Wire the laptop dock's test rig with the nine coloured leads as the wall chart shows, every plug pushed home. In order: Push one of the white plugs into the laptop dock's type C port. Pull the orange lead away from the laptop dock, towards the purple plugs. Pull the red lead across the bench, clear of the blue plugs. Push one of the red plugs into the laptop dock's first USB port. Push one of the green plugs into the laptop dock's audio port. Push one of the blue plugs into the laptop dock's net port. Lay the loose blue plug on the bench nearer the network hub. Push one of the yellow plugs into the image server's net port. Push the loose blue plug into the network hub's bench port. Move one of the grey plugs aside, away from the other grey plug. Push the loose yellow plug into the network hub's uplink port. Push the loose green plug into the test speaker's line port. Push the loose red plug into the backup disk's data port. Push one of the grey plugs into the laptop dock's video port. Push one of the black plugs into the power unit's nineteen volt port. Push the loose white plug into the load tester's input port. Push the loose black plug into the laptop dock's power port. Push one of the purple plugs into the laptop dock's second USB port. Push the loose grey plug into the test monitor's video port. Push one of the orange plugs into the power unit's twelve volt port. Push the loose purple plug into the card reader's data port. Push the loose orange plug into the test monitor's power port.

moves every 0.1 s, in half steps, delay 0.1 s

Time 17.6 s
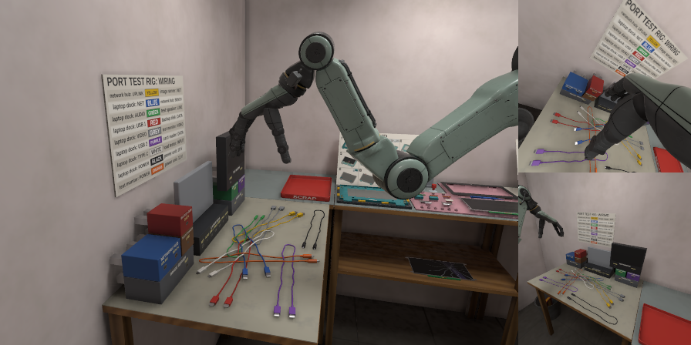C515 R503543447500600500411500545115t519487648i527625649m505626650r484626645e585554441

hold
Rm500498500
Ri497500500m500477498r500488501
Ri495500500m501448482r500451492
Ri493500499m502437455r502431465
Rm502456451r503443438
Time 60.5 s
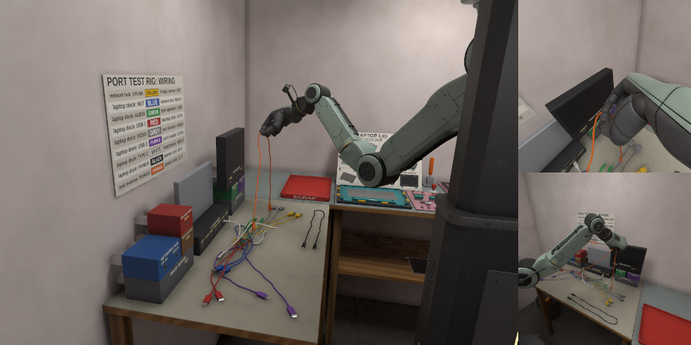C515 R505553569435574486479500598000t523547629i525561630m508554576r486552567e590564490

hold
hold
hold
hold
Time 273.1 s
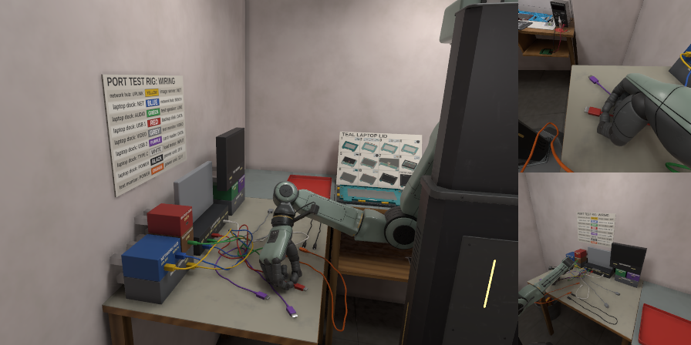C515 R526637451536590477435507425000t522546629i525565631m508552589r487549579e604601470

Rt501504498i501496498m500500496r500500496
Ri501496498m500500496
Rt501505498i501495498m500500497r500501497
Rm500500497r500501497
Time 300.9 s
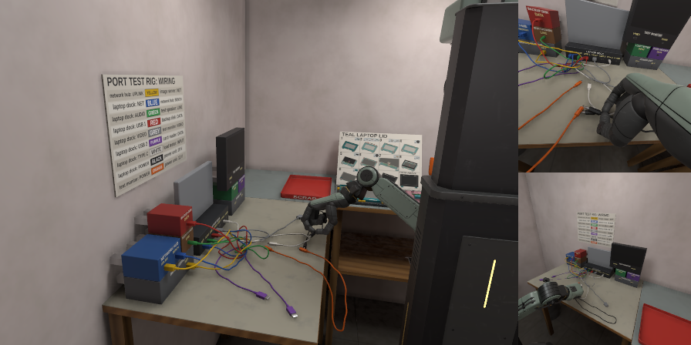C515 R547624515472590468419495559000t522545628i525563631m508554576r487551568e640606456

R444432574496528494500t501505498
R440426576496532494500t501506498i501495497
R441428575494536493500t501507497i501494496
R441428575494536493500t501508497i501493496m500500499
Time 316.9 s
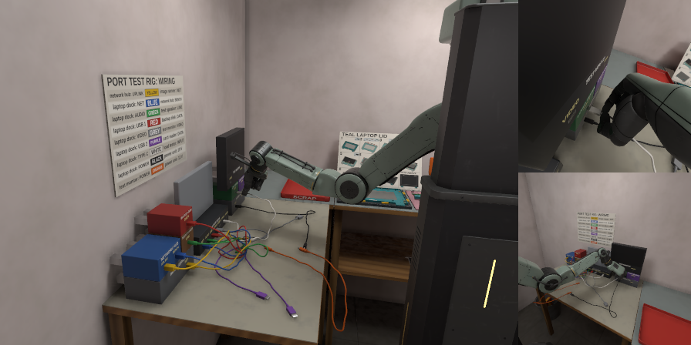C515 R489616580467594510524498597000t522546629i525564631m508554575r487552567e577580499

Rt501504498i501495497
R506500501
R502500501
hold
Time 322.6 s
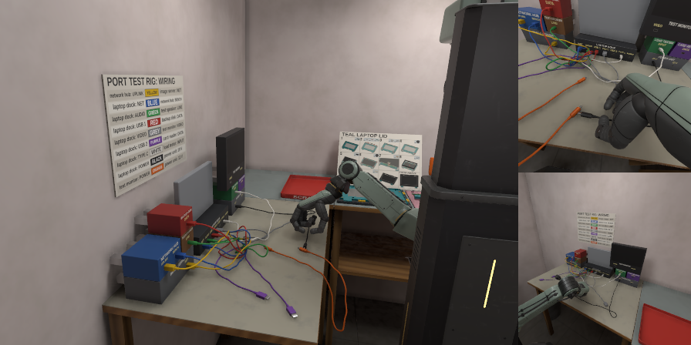C515 R545629515489590459408506539006t522539629i524574630m508552589r487549580e631606467

hold
R500506496
R498514490
R495522487501498498500
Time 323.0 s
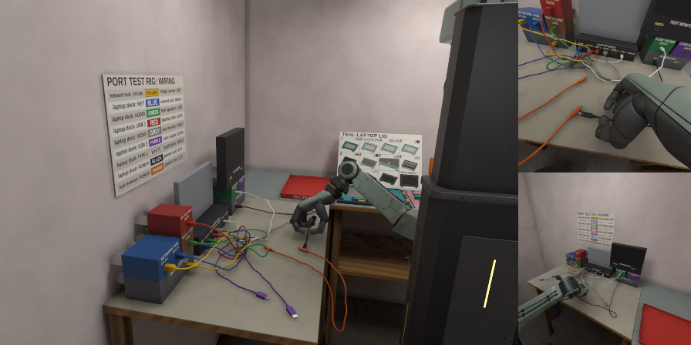C515 R545630514489590459408507539006t522539629i524574630m508552589r487549580e632606467

R495524487
R497522488
R498520490
R499514493
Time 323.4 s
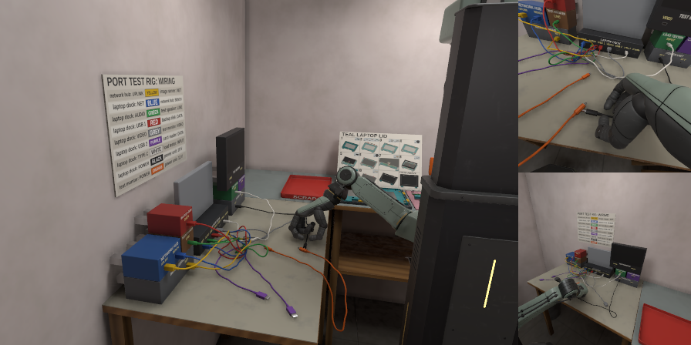C515 R544635512490591459408508538006t522539629i524574630m508552589r487549580e633606465

R498506495
hold
hold
hold
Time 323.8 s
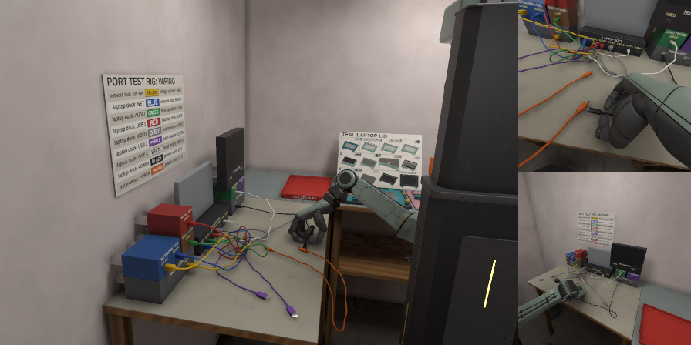C515 R543637511490591459408507539006t522539629i524574630m508552589r487549580e634606464

Rt500502500i500497500
Rt500504500i500495500
hold
Rt500504500i501495500
Ri501495500
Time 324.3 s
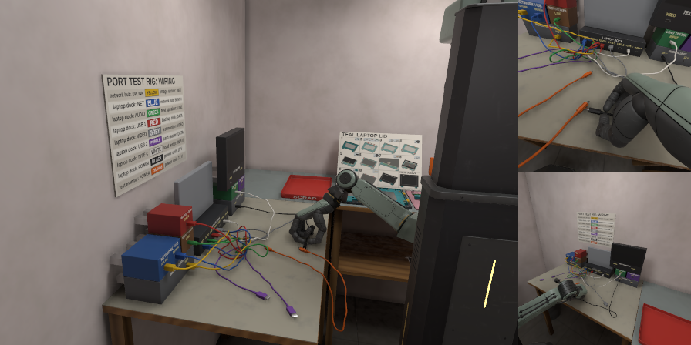C515 R543637511490591459408507539000t522543629i524569630m508552589r487549580e634606464

Rt500503500i501495500
Rt500503500i500495500
Rt500504500i500497500
Rt500502499i500498499r500500499
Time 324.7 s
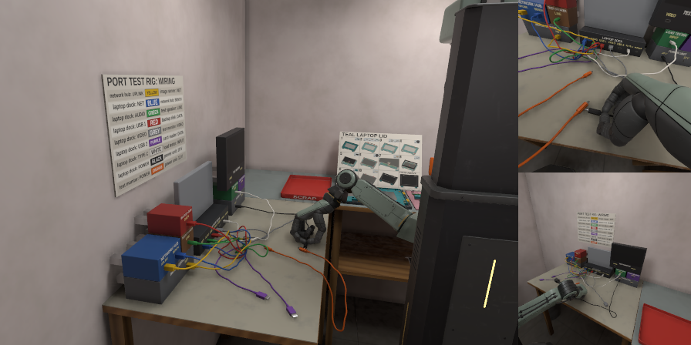C515 R543637511490591459408507539000t522545629i525564631m508552589r487549580e633606464

Rt501505497i501495497m500500498r500500497
Rm500500497r500500496
Rm500500496
R500498500m500500497r500501497
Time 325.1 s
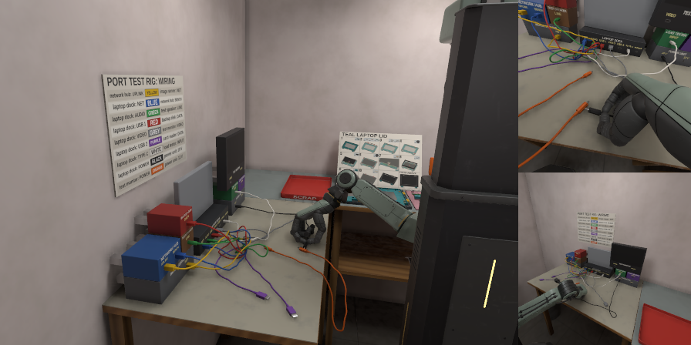C515 R543637511490591459408507539000t522545629i525564631m508553585r487549576e633606464

R500494500t501505497m500500497
R500492500t501506497i501494497m500500497r500501497
hold
Rt501507496i501493496m500500497r500500498
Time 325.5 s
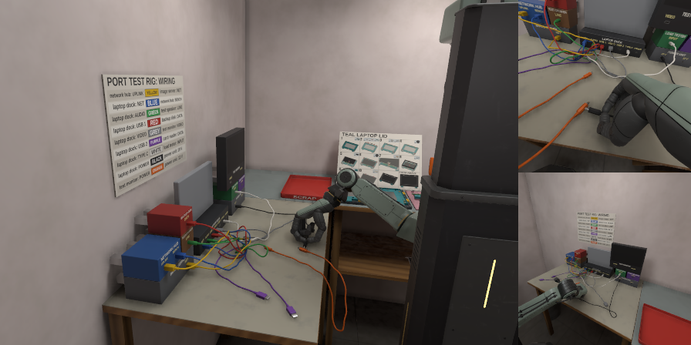C515 R543636511490591459408507539000t522545629i525564631m509553582r487550573e633606464

Rm500500497r500501497
Rt501505498i501495498m500500496r500501497
R501496503r500501497
R502492505m500501497
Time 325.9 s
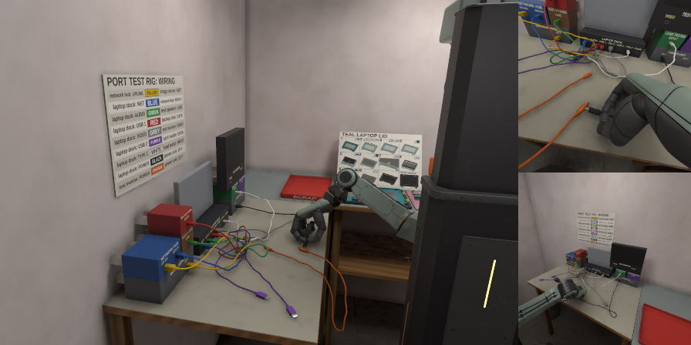C515 R543635511490591459408507539000t522545629i525564631m509553578r487551569e633606465

R503490512i501495497r500501498
R506488522
R507490529
R509492534
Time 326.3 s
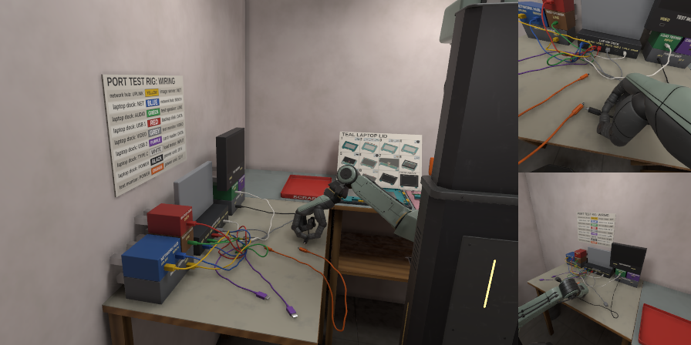C515 R545633516490591459408507539000t522545629i525564631m509554576r487552568e631606467

R509490534
R507484529
R505480519
R503480508
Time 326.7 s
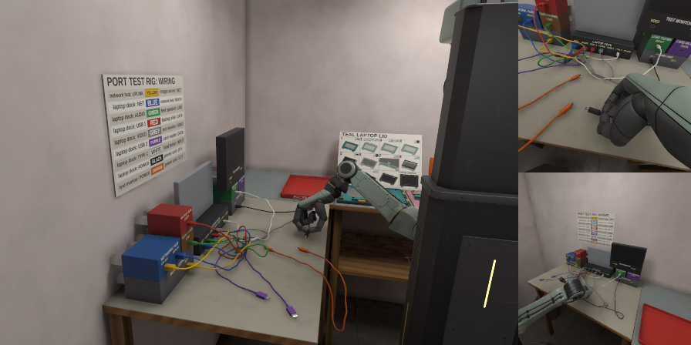C515 R546630522490591459408507539000t522545629i525564631m509554576r487552568e629606471

R501484503
R500492500
hold
hold
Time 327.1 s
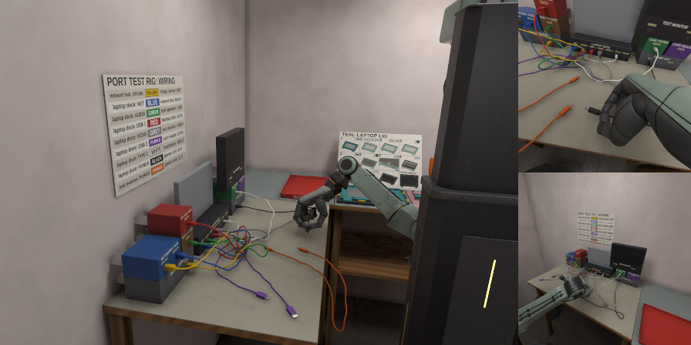C515 R546628522490591459408507539000t522545629i525564631m509554576r487552568e628606472

R494496508
R487488520500504500500
R476470540500520500500
R466452557499536502500
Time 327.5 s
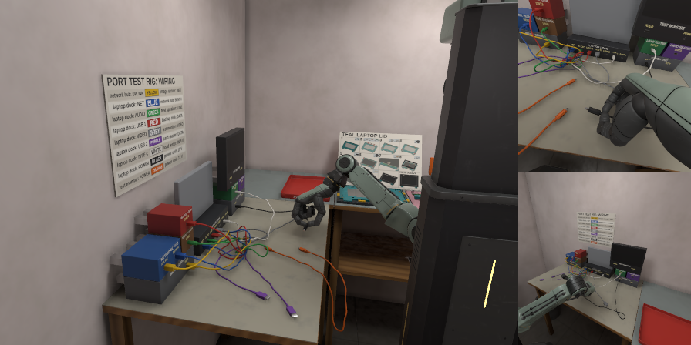C515 R542623529486590460413507548000t522545629i525564631m509554576r487552568e626605476

R460438566499546502500t501506497i501494497
R459434569500550500500t501507496i501494496
R459434569500552500500t501508496i502493496
R457434568502550501500t501509495i502492495
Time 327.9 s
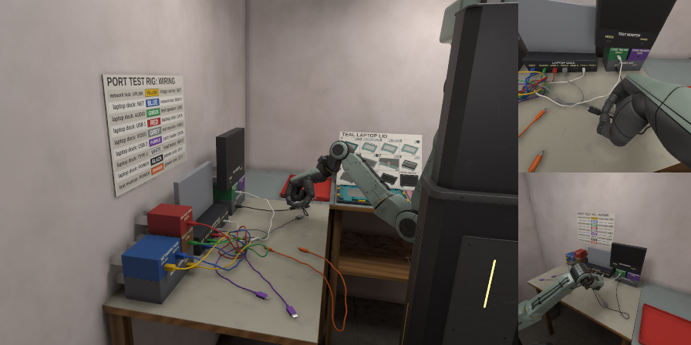C515 R533610542473590466433508574000t522546629i525564631m509554576r487552568e618603484

R457436568502548501500t501510495i502491494
R458444567501544498500t501511495i501490494
R461466553503530499500
R461492533503518499500
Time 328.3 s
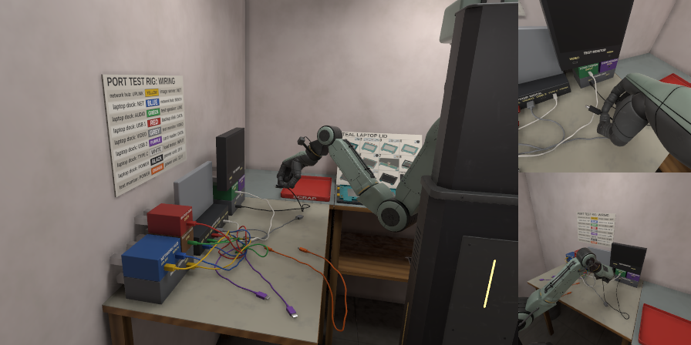C515 R524599557464590476459508591000t522546629i525564631m509554576r487552568e607598493

R443516506504518495500t502511494
R420536482508524491500
R410550467509532489500
R409560462508538491500
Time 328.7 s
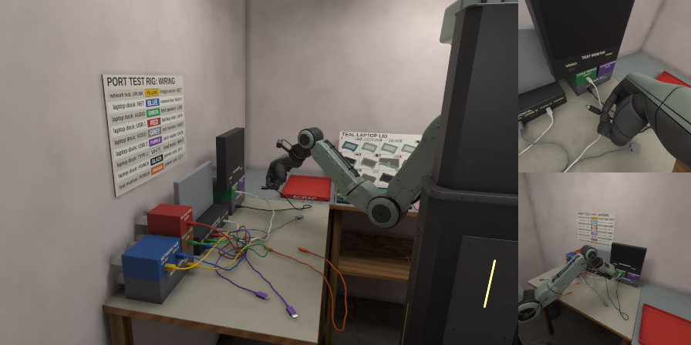C515 R508606555466593486477506597000t522546629i525564632m509554576r487552567e598595490

R419568465506542496500
R432574470502544501500
R443578480499544506500
R453580488497542512500
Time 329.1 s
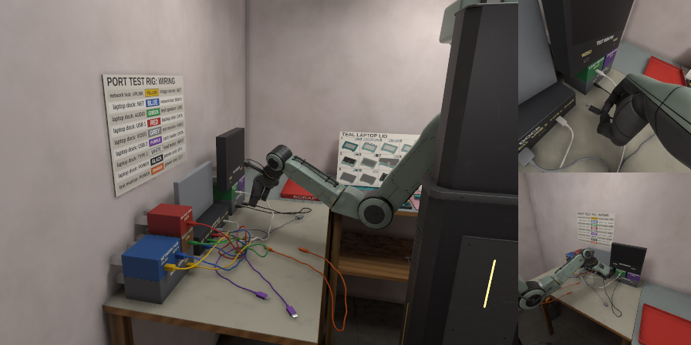C515 R492621550464593499510505599000t522546629i525564632m509554576r487552567e589593485

R464564497498530510500
R474542504499516506500
R485520504500508504500
R493508501
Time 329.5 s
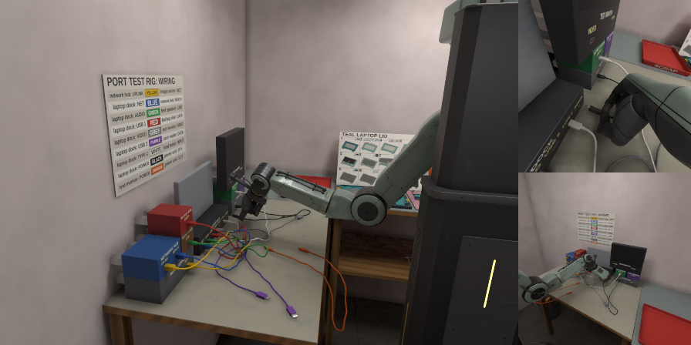C515 R486631551459591504525507597000t522546629i525564632m509554576r487552567e584590484

Rt502509495i502490494
Rt501506497i501493496m500501499
R500500500i501494496
hold
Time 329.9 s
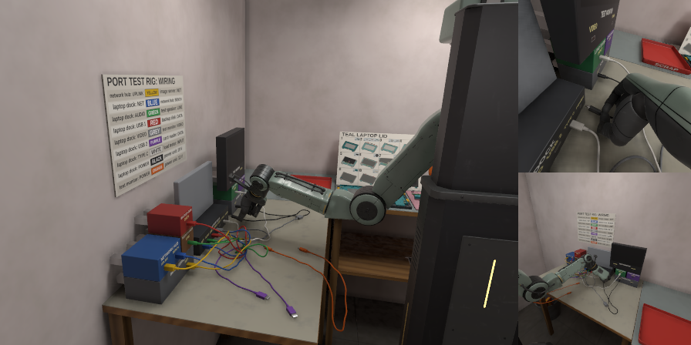C515 R485632551459591504525507597000t522546629i525564632m509555575r487552567e584590484

hold
R500500500498498495500
R499500502497496488500
R498500504496496483500
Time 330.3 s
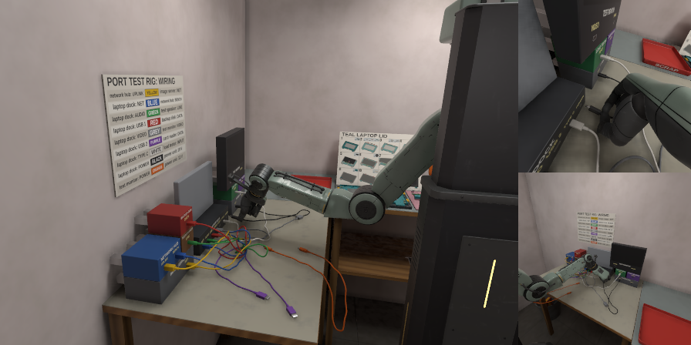C515 R485632551462593502524507597000t522546629i525564632m509555575r487552567e582589485

R498502504496496483500
R497500501497498488500
R497498501499500493500
hold
